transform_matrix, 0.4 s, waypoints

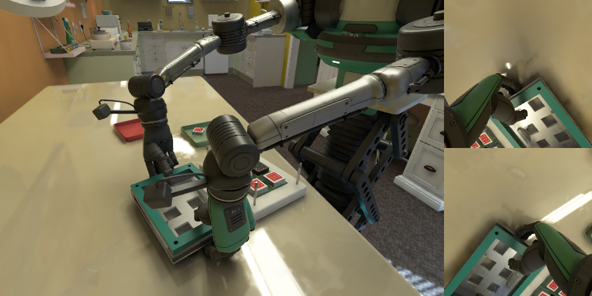R 615 -81 35, -4 73 -68, 1 -68 -73, 45, tips 15 18 124, 23 80 124, 6 77 124, -10 40 66, -21 39 59. L 615 88 30, -5 -73 -68, 6 -68 73, 34, tips 15 -20 125, 23 -70 125, 6 -68 125, -10 -40 66, -21 -39 60. Base. Camera 780 372 380, -51 -72 -47, -82 58 1
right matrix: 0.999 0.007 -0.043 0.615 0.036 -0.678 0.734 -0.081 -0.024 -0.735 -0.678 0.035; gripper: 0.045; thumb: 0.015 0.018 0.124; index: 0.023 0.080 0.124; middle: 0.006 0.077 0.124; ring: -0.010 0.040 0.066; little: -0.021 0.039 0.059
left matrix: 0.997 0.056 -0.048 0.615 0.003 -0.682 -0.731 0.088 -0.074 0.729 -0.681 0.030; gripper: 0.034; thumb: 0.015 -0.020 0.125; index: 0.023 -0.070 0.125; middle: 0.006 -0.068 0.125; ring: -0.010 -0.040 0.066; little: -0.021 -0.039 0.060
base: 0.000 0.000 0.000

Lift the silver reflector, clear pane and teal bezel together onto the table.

right matrix: 0.999 0.029 -0.022 0.615 0.036 -0.745 0.666 -0.089 0.003 -0.666 -0.746 0.036; gripper: 0.055; thumb: 0.015 0.013 0.125; index: 0.023 0.081 0.125; middle: 0.006 0.086 0.125; little: -0.021 0.040 0.059
left matrix: 0.997 0.055 -0.051 0.615 0.002 -0.693 -0.721 0.088 -0.075 0.719 -0.691 0.023; gripper: 0.019; thumb: 0.016 -0.046 0.119; index: 0.023 -0.063 0.124; middle: 0.006 -0.064 0.123; little: -0.021 -0.039 0.059
base: 0.000 0.000 -0.001
